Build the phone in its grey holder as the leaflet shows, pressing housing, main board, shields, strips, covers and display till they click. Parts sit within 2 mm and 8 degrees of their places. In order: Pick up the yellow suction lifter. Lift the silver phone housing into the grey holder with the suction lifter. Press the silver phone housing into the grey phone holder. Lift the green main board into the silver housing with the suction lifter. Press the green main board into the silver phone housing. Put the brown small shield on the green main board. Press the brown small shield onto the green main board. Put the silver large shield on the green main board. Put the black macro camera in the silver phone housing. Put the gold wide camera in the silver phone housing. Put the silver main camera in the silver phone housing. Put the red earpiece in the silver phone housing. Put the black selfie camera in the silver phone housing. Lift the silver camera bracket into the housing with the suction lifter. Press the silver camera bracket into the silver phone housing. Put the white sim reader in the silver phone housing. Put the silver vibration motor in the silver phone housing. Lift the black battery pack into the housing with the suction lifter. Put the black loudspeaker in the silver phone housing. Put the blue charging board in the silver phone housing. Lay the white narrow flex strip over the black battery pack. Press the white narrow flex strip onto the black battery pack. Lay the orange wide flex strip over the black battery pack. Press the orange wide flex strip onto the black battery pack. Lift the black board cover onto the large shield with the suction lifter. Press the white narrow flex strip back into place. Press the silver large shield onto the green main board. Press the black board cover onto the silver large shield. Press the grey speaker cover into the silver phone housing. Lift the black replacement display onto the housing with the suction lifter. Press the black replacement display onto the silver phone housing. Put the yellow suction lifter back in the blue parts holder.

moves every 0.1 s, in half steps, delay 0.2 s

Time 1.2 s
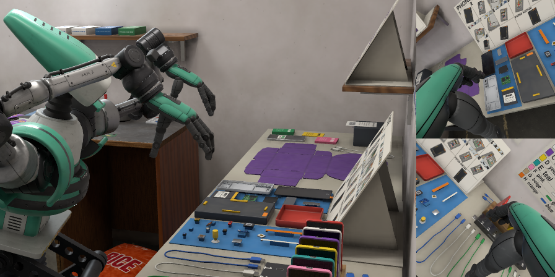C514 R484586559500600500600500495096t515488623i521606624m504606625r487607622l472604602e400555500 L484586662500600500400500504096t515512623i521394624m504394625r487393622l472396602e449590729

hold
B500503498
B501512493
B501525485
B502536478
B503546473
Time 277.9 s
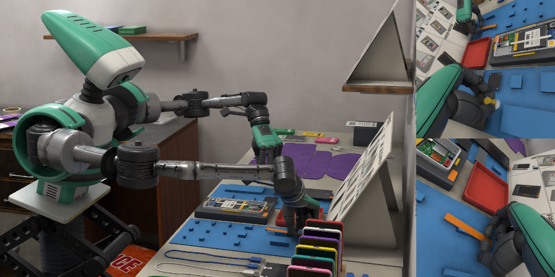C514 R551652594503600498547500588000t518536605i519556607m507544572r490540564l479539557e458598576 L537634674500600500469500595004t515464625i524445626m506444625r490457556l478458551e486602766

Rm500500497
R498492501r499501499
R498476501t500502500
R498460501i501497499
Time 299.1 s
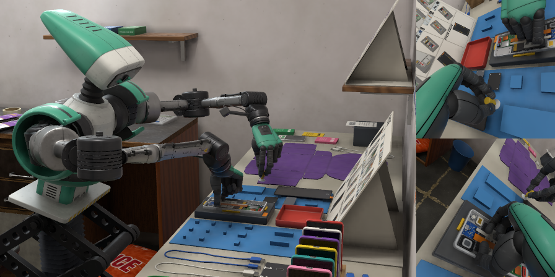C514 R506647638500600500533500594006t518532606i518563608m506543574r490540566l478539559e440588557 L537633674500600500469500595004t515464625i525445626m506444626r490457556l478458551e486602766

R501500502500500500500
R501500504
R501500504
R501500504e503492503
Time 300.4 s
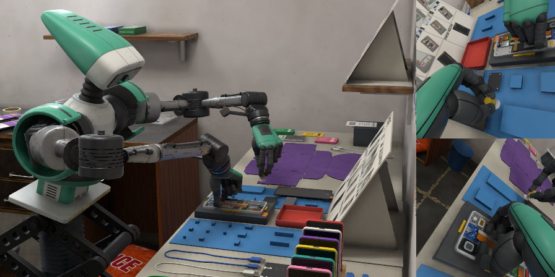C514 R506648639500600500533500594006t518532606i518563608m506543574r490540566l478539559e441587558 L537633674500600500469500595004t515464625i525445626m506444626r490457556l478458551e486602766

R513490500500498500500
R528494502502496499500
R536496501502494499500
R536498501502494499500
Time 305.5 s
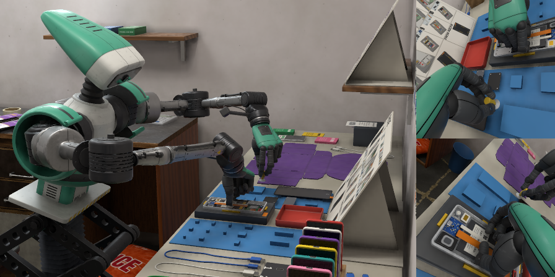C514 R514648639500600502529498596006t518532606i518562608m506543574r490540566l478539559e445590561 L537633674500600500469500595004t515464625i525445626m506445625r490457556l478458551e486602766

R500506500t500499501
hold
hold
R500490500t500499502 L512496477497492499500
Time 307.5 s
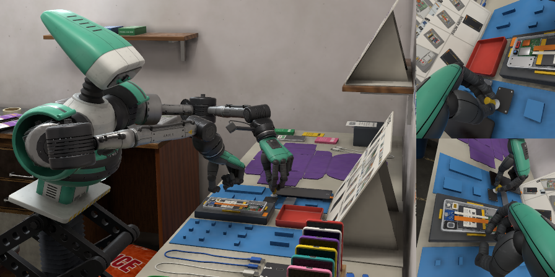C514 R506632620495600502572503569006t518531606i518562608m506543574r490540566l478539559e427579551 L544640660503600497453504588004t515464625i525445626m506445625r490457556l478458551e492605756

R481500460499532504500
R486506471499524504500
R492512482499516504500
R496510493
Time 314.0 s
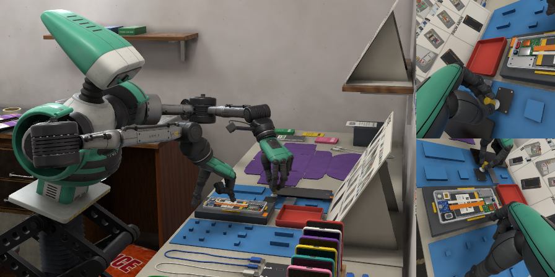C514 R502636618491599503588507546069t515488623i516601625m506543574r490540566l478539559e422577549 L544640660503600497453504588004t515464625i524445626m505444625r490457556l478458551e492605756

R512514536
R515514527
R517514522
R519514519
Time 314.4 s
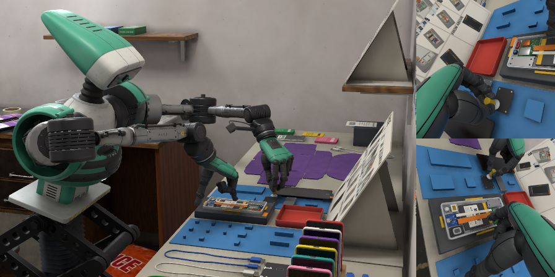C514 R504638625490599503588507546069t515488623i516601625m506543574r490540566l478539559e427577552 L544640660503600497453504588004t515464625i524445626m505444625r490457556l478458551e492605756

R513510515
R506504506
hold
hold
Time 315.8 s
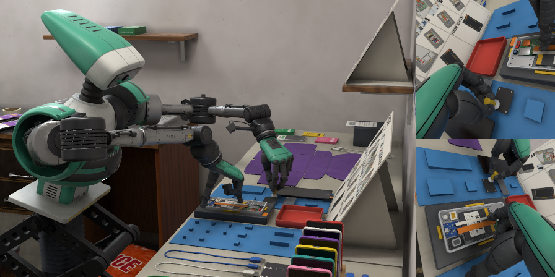C514 R507641629491600503588507547069t515488623i516601625m506543574r490540566l478539559e433577555 L544640660503600497453504588004t514464625i523445626m505444625r490457556l478458551e492605756

R498502501 Lt501489496i499507497
R499502498
R499502498i500505498
R500502500i500506498
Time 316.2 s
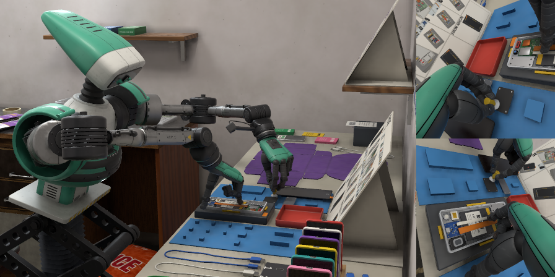C514 R507642629491600503588507547069t515488623i516601625m506543574r490540566l478539559e433576555 L544640660503600497453504588004t514464625i524446626m505444625r490457556l478458551e492605756

hold
Ri500506498
Ri499504498
Ri499502499 Lt502489497
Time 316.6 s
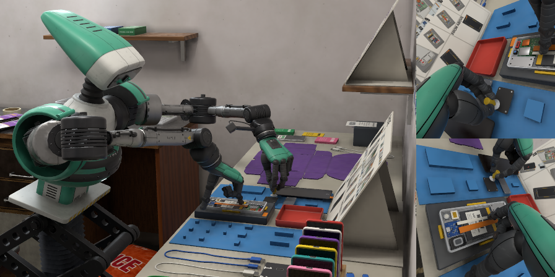C514 R507643629491600503588506547072t515488623i516606624m506543574r490540566l478539559e433577555 L544640660503600497453504588004t514464625i524446625m506444625r490457556l478458551e492605756

hold
hold
hold
Ri500501499
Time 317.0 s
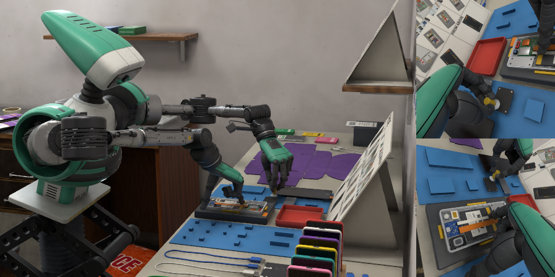C514 R507643629491600503588506547072t515488623i515606623m506543574r490540566l478539559e433577555 L544640660503600497453504588004t514464625i524446625m506444625r490457556l478458551e492605756

hold
hold
Ri500502499
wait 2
Ri500503499
hold
Ri500503499
hold
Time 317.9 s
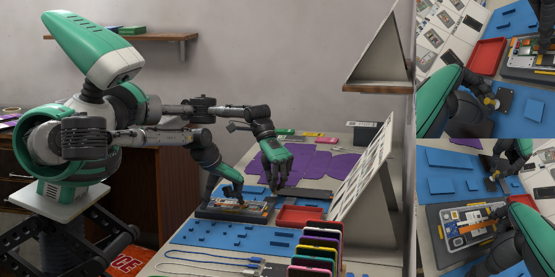C514 R507643629491600503588506547072t516488623i515606623m506543574r490540566l478539559e433577555 L544640660503600497453504588004t514464625i524446625m506444625r490457556l478458551e492605756

R499500503
hold
hold
R501498502498498501500i501500500 Lt503489497m500506497
Ri501499500
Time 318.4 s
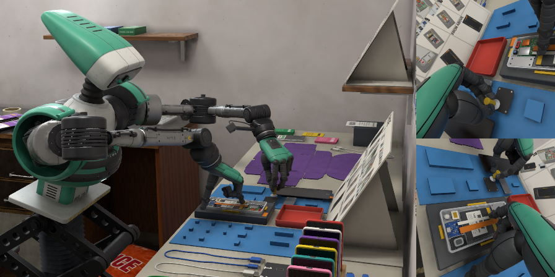C514 R507643629491600503588506546072t515488623i515607623m506543574r490540566l478539559e433577555 L544640660503600497453504588004t514464625i524446625m506444625r490457556l478458551e492605756

R501500502500500500500
R501500502
Ri500499501
hold
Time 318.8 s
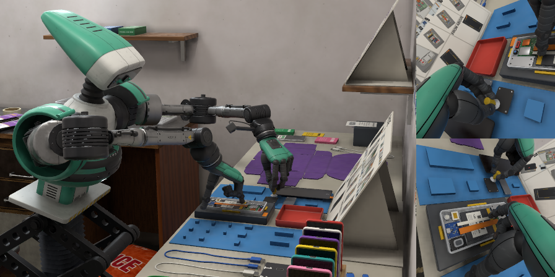C514 R507643630491600503588507547072t516488623i516606623m506543574r490540566l478539559e434576555 L544640660503600497453504588004t515464625i524445626m506445625r490457556l478458551e492605756

hold
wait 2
R501500502
hold
hold
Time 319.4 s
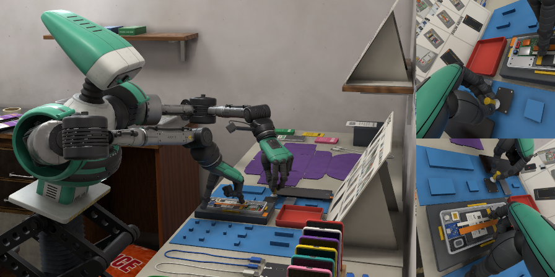C514 R507643630491600503588507547071t516488623i515606624m506543574r490540566l478539559e434576555 L544640660503600497453504588004t515464625i524445626m506445625r490457556l478458551e492605756

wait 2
Rt500510501i500495501
Rt500515501i500490501
Rt500515498i500488501
Rt500511494i500486497
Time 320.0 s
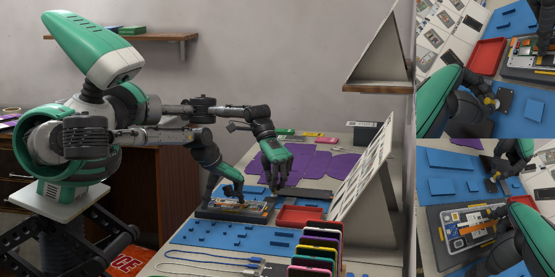C514 R507643630491600503588507547065t516493624i515603624m506543574r490540566l478539559e434576555 L544640660503600497453504588004t515464625i524445626m506445625r490457556l478458551e492605756

Rt500505495i500491499
Ri500492495 Lt501488497m501504498
Rt499506501i500491498m500500499
Rt499500500i500497497m500501500
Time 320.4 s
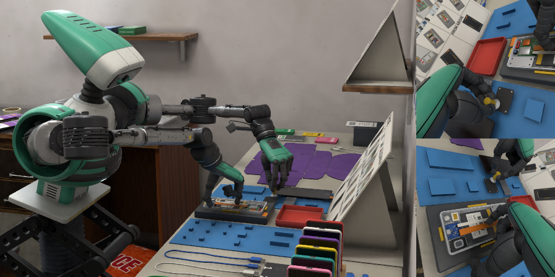C514 R507643630491600503588507547044t516507619i515589622m506543574r490540566l478539559e434576555 L544640660503600497453504588004t515464625i524445626m506445625r490457556l478458551e492605756

R500496500i500501499m500501500
R498488501t498498499m500500501
R500484500500498500500t500499499
R502490499500492500500
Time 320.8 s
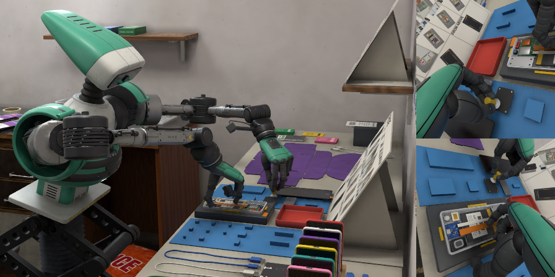C514 R507642630491600503588507547042t514508619i515586620m506544574r490540566l478539559e434576555 L544640660503600497453504588004t515464625i525445626m507444625r490457556l478458551e492605756

R506496498497490499500
R506498498497488499500
R506498498500486500500
R505498496500488500500
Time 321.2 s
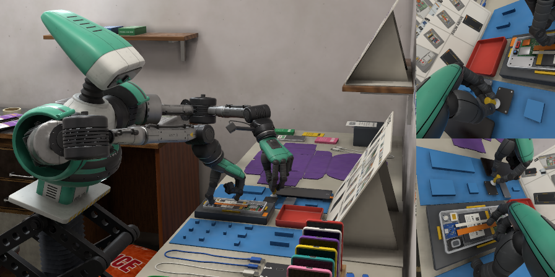C514 R508641630491600501585507553042t515508619i515586620m506544575r490540566l478539559e434577556 L544640660503600497453504588004t515464625i525445626m507444625r490457556l478458551e492605756

R505500496497488499500
R504500499497488499500
R506498498500488500500
R506498498500488500500
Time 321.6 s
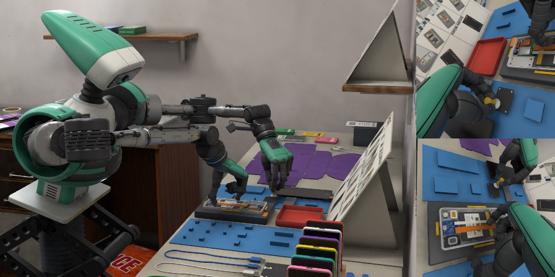C514 R509641629491600499580507560042t515508618i515586620m506544575r490540566l478539559e435578556 L544640660503600497453504588004t515464625i525445626m507444625r490457556l478458551e492605756

R505500496498486501500
R505500496497486499500
R504498499499488498500e503496503
R504500499500488500500
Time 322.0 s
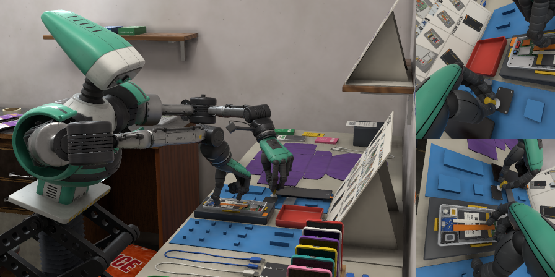C514 R511640628492600497573508568042t515508618i515586620m506544575r490540566l478539559e436580556 L544640660503600497453504588004t515464625i525445626m507444625r490457556l478458551e492605756

R506498498498488501500
R506500498498488501500
R506500498497488499500
R503500497499488498500
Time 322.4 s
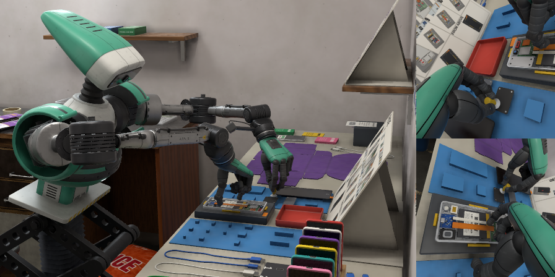C514 R512640628492600496566509574042t515508618i515586620m506544575r490540566l478539559e438580557 L544640660503600497453504588004t515464625i525445626m507444625r490457556l478458551e492605756

R505498496500488500500
R505498496498488501500
R506500498497486499500
R506500498497486499500
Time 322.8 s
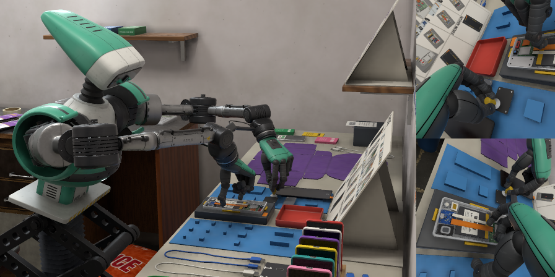C514 R513640627492600495560509579042t515508618i515586620m506544575r490540566l478539559e438581557 L544640660503600497453504588004t515464625i525445626m507444625r490457556l478458551e492605756

R504498499498488501500
R504498499500488500500
R506500498500488500500
R505500496497488499500
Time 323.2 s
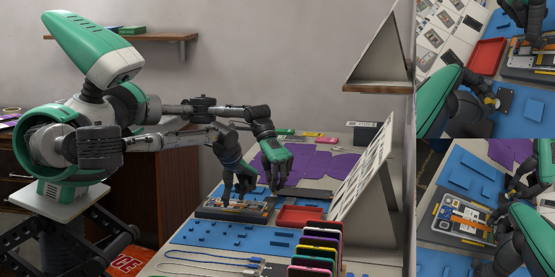C514 R514640627493599492552510585042t515508618i515586620m506544575r490540566l478539559e440582558 L544640660503600497453504588004t515464625i525445626m507444625r490457556l478458551e492605756

R506498498497488499500
R506498498500488500500
R504500499500488500500
R505500496497488499500
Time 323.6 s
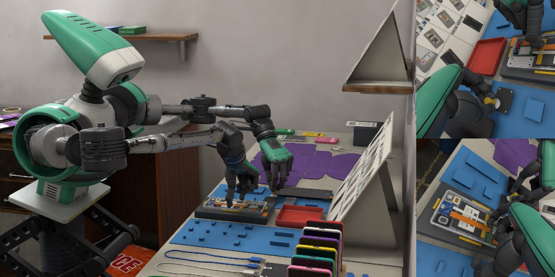C514 R516640626495599491543511590042t515508618i515586620m506544575r490540566l478539559e442584560 L544640660503600497453504588004t515464625i525445626m507444625r490457556l478458551e492605756

R505498496497486499500
R506498498498486501500
R504502499498488501500e509498508
R503504497500490500500 Lt502488496
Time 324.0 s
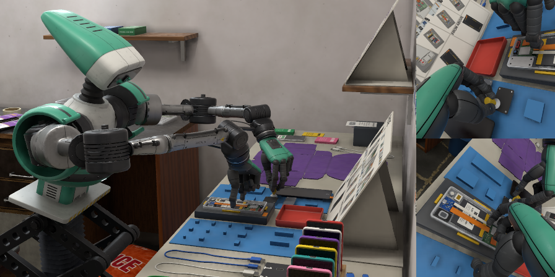C514 R517640625496599489534512593042t515508618i515586620m506544575r490540566l478539559e444585561 L544640660503600497453504588004t515464625i525445626m507444625r490457556l478458551e492605756

R501506497500494500500
R502510499
R500510500
hold
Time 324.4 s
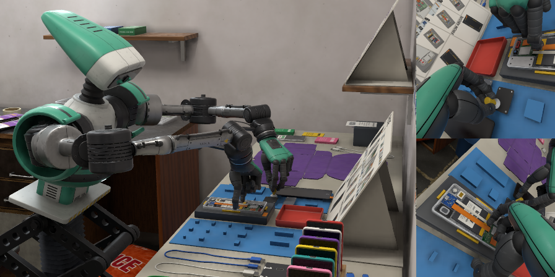C514 R518642625496599489529512595042t515508618i515586620m506544575r490540566l478539559e445586562 L544640660503600497453504588004t516464625i525445626m507444625r490457556l478458551e492605756

hold
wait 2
R500492500t500502497i500497496
R497486503t501508488i501492488
R489492512t501512489i501489489
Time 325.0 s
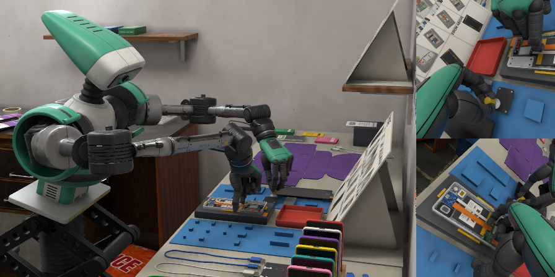C514 R517643625496599488529512595042t515508618i515586619m506544575r490540566l478539559e445586562 L544640660503600497453504588004t516464625i525445626m507444625r490457556l478458551e492605756

R481502519502500499500t501511492i501489493
R478508522t501509497i501492498
R478508524504500499500t501505498i501494498m500500498r500500499
R478508524t500499500i500498500m500500499r500500501
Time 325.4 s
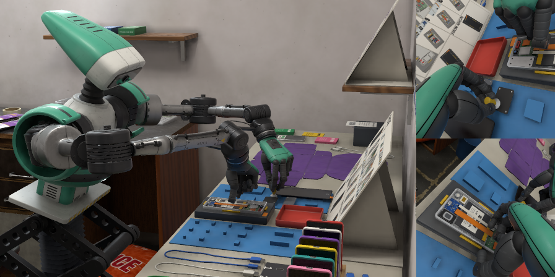C514 R515642628497599489529511595023t516520607i516573608m506544575r490540566l478539559e445585561 L544640660503600497453504588004t516464625i525445626m507444625r490457556l478458551e492605756

R478508524504500499500t501500500i500499500e495496497
R478508524m500500501r500500501
R478506524504500499500t500502499i500497499
R478510522t501510497i502490496m500500498r500500497l501500498
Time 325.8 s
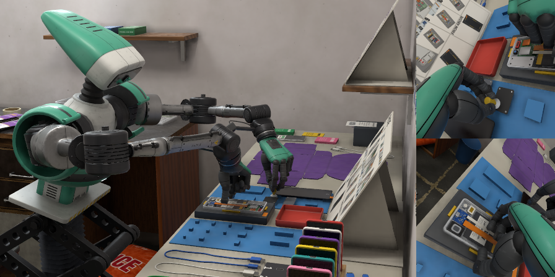C514 R510644633498600492529509595019t517522607i517570608m506544574r490540566l478539559e443585560 L544640660503600497453504588004t516464625i525445626m507444625r490457556l478458551e492605756

R483510518502500499500t500501500i500501500m499500500r500500499l501500500
R489510512m500500501
R496508506i499506502m500500501r500500501
Rr500500501l500500501
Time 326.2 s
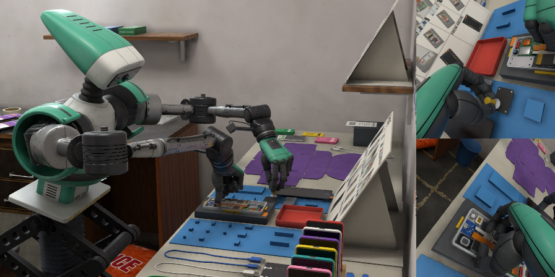C514 R506646637498600493529507595012t517528605i518566606m506544573r490540565l479539558e443586560 L544640660503600497453504588004t516464625i525445626m507444625r490457556l478458551e492605756

R500502500
hold
hold
R499502498
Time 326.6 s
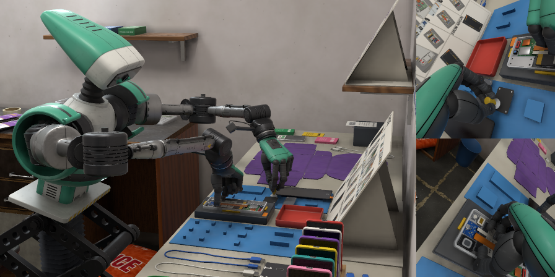C514 R506647638498600493529507595017t517524606i517570607m506544574r490540566l479539560e443586560 L544640660503600497453504588004t516464625i525445626m507444625r490457556l478458551e492605756

R499504498
R499504498
hold
R497500499
R497500497
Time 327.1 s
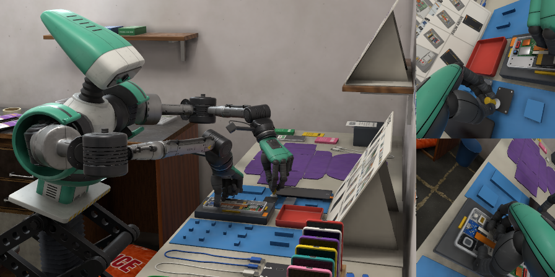C514 R506648637498600493529507595017t517524606i517570607m506544574r490540566l479539560e443587560 L544640660503600497453504588004t516464625i525445626m507444625r490457556l478458551e492605756

hold
hold
hold
hold
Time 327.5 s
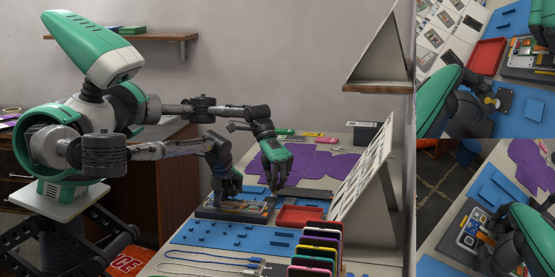C514 R506648637498600493529507595017t517524606i517570607m506544574r490540566l479539560e442587559 L544640660503600497453504588004t516464625i525445626m507444625r490457556l478458551e492605756

R501500502
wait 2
Ri500500501
hold
Lt502488496i498506498
R499500498
R499500496
hold
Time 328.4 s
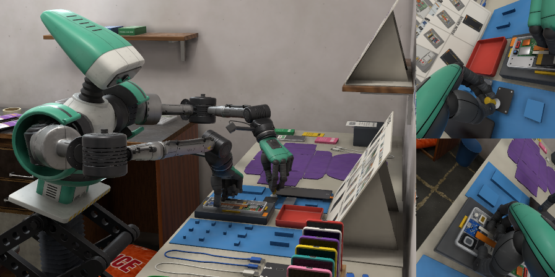C514 R506648637498600493529507595017t517524606i517569608m506544574r490540566l479539560e443587559 L544640660503600497453504588004t516464625i525445626m507444625r490457556l478458551e492605756

Ri499500500
hold
hold
R498502501
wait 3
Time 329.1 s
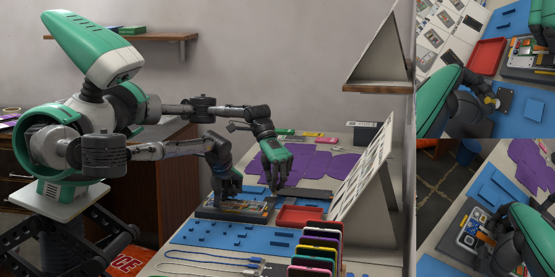C514 R506648637498600493529507595017t517524606i517569607m506544574r490540566l479539560e442587559 L544640660503600497453504588004t516463625i525444626m507444625r490457556l478458551e492605756

R499502498i500501501
R499500496
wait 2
Lt500488496
Ri499500500
hold
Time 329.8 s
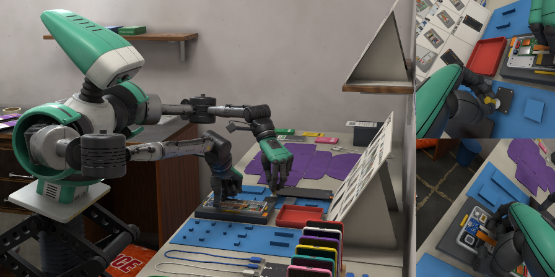C514 R506648637498600493529507595017t517524606i517570608m506544574r490540566l479539560e442587559 L544640660503600497453504588004t516463625i525444626m507444625r490457556l478458551e492605756

hold
Lt500492497i498506498m499504498
hold
Ri500499501 Lr500500501l500500501
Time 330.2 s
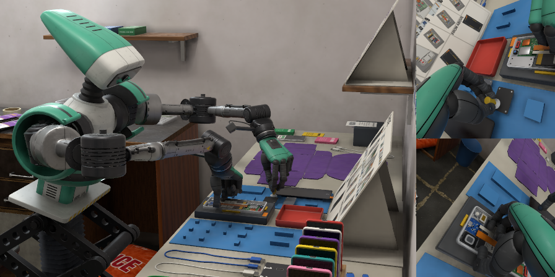C514 R506648637498600493529507595017t517524606i517570608m506544574r490540566l479539560e442587559 L544640660503600497453504588004t516463625i525444626m507444625r490457556l478458551e492605756

Lm500504498
hold
R499502498
Ri500499500
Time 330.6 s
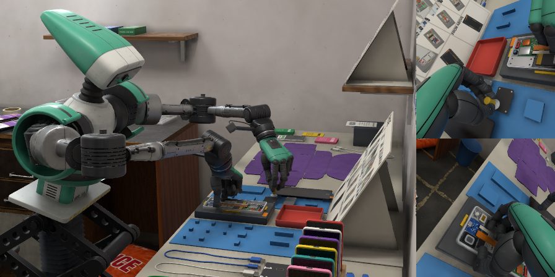C514 R506648637498600493529507595017t517524606i517570608m506544574r490540566l479539560e442587559 L544640660503600497453504588005t515464624i525445626m506444625r490457557l478458552e492605756

hold
R499502498
hold
hold
R498500501
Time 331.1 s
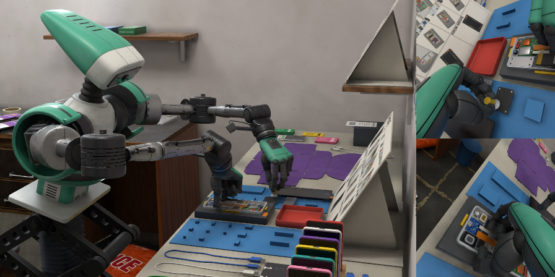C514 R506648636498600493529507595017t517524606i517569608m506544574r490540566l479539560e442587559 L544640660503600497453504588005t515464624i525445626m506444625r490457557l478458552e492605756

R499498503
R501496502
R501492502
R505490503504500499500
R511490503508500498500
R517496501510500497500
